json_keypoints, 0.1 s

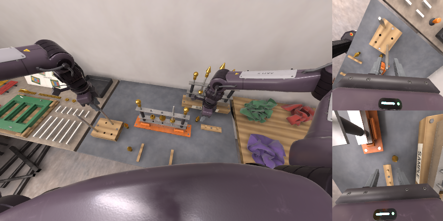R 453 -272 984, -1 0 -100, 93 -36 -1, 50. L 509 318 1103, 0 0 -100, 98 21 0, 34. Base. Camera 128 -8 1579, 55 -6 -84, -11 -99 0
{"right": {"points": [453.7, -271.8, 1103.8, 420.5, -259.5, 983.9, 485.5, -284.3, 983.6]}, "left": {"points": [509.8, 317.6, 1223.0, 535.9, 323.7, 1103.0, 483.0, 312.3, 1103.1]}, "base": [0.0, 0.0, 0.000]}

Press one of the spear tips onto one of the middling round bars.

{"right": {"points": [478.8, -275.3, 1076.0, 445.9, -264.5, 955.9, 512.0, -286.5, 956.0]}, "left": {"points": [509.2, 318.1, 1217.2, 518.8, 320.4, 1097.2, 499.2, 316.2, 1097.2]}, "base": [-0.1, 0.1, 0.000]}
